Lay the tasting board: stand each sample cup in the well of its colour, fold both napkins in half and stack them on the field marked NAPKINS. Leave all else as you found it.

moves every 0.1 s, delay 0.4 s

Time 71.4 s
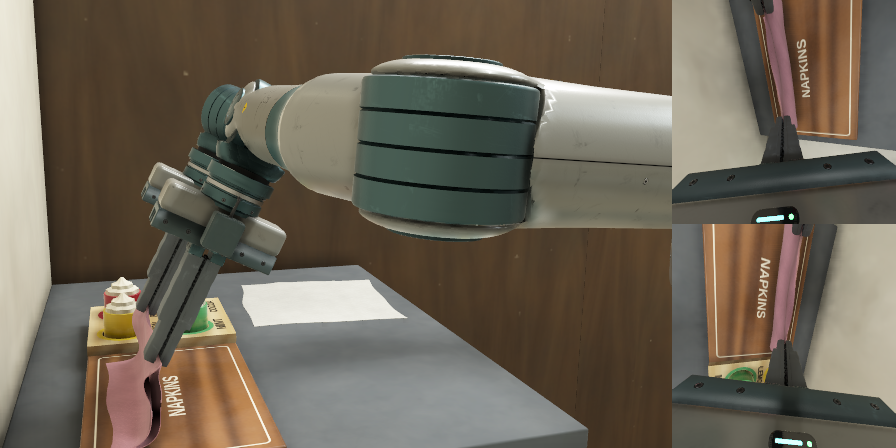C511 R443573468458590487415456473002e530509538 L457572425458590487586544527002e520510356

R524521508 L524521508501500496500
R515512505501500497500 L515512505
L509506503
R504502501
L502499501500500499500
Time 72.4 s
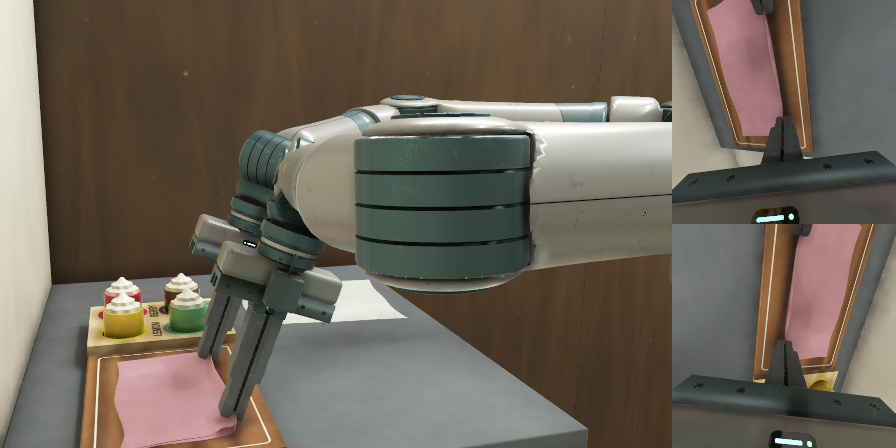C511 R460589473468594490410466472002e532516548 L474588430467594490590534528002e519518356

hold
hold
R503493501 L503492501
R506482501 L505481502
R514472505500500499500 L514472506500500499500
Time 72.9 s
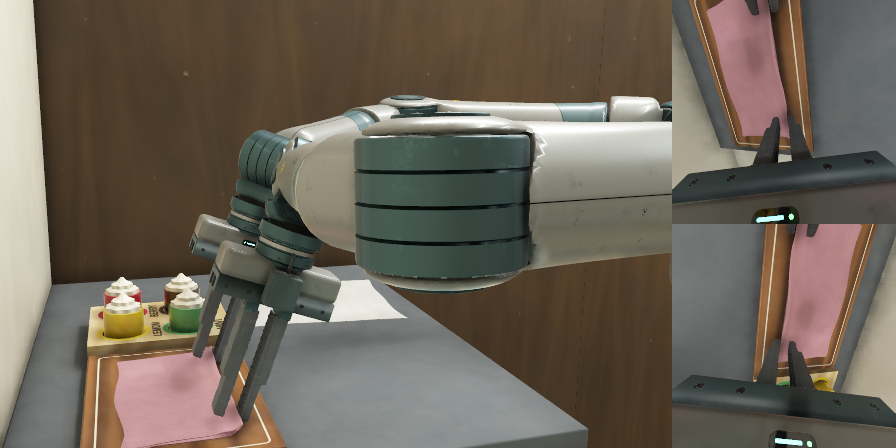C511 R459588473468594490410466472016e532516548 L474588430468594490590534528016e519518356

R526469510501500497500e506479515 L526469511501500497500
R535473524502500494500e509480524 L534474523502500494500
R537482541502500492500e513485535 L536482540502500492500
R533490556503501490505e517490542 L531490556502500490505
R526498567502502490500 L524497567502502490500
R520502572502502491500 L518501571502502491507e480502563
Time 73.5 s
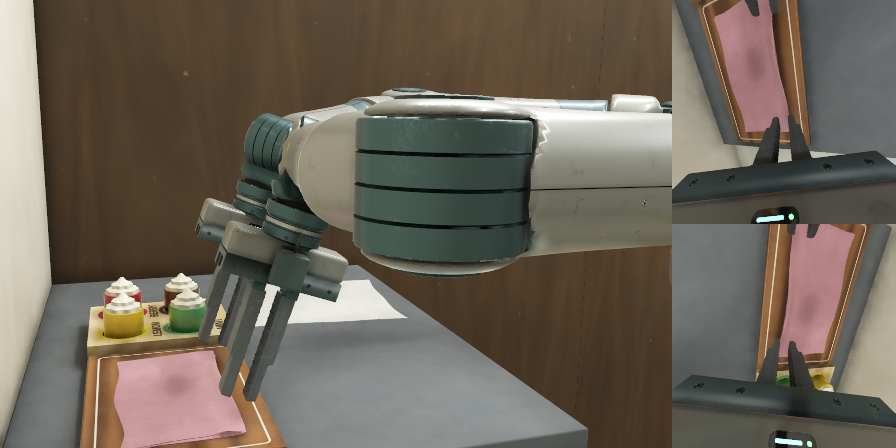C511 R464581475469595490410468472016e533510553 L478581432469595491590532528016e519513356

R517503573502502492500 L514503572502502493500e483501564
R516503573502502493504 L513504572502502494509
R515503573502502494500 L512504572502502495500
R515503573502502495503e527503541 L511503572502502496503
R514504573501502495500e527502538 L511503572502502496500
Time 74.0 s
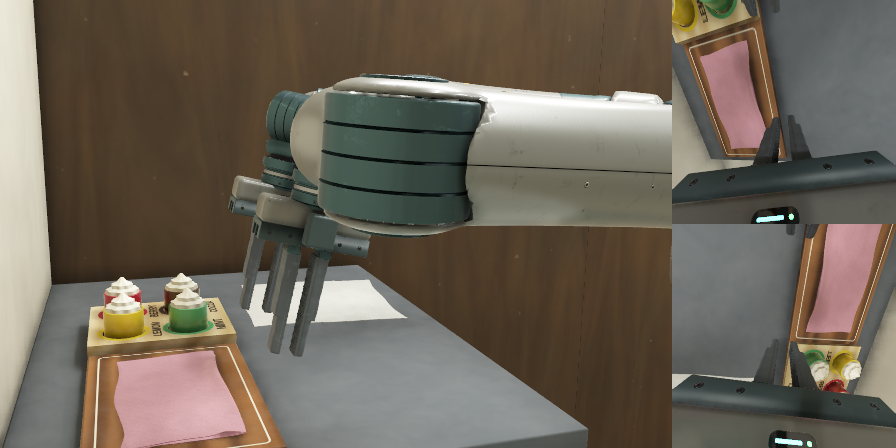C511 R474578495479598494406478472021e539508567 L487578452480598494594521528016e513512372

R514504572501502495500 L511503571502502496500
R514504572502502495500 L511503571502502496500
R514503572502502495504 L511503571502502496504
R514503572502502495500 L511504571502502496500
R514503572502502495503e525504525 L511504570502502496503e513507570
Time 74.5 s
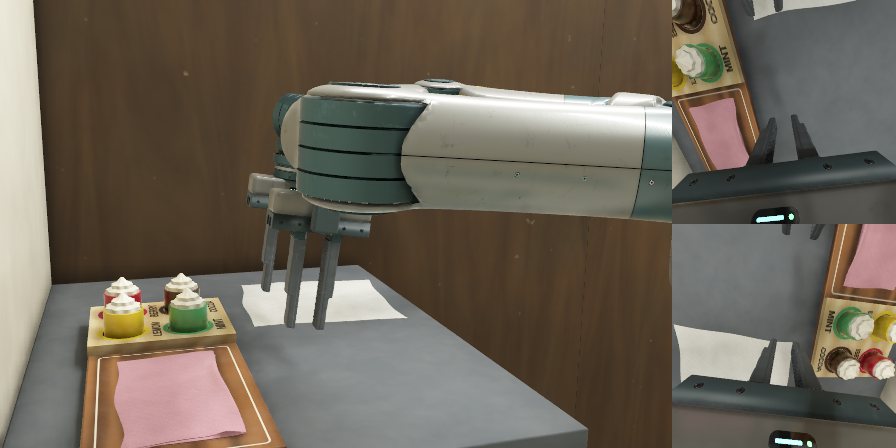C511 R479580524487599496404486474028e550509585 L491579481487599496596513526028e508513399

R513503571502502495500e523503522 L511504570502502496500e519505570
R513503567502501495500e520503518 L510503566502502496500e521503568
R512503561501501496500e517503515 L510503561502502496500
R510502551501501496500 L508502550
R508501539 L506501538502501498500
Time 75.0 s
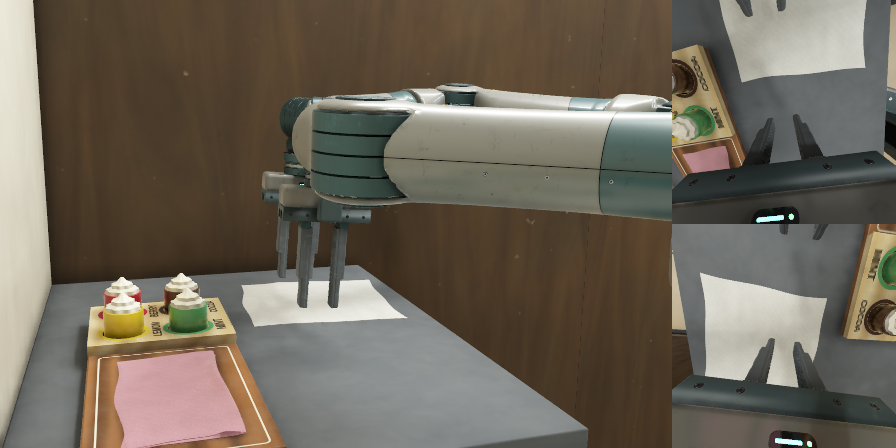C511 R485582556494600498403494477035e563511601 L496581512495600498597506523035e512516432

R506500525501501498503 L504500525501501499503
R504499513 L502499512501500500500
R502499505
hold
hold
